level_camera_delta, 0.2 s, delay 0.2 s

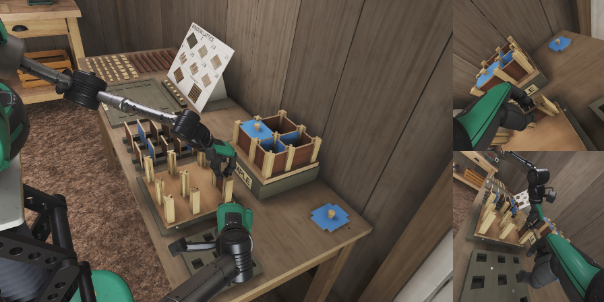R 34 591 458, 1 94 35, 1 -35 94, 19, tips 15 23 125, 15 71 125, 6 43 74, -10 41 66, -21 39 59. L 28 616 680, 1 100 0, -87 1 -49, 2, tips 16 -38 124, 24 -55 125, 6 -55 125, -10 -43 56, -22 -42 51. Base. Camera 703, 4 61 79, 100 -6 0

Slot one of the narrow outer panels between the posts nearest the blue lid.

R500500500500500500501t500500500i500500500m500500500l500500499 L500500501500500500512t500508500i500493500m500493500r500501501l501501500 B500500500
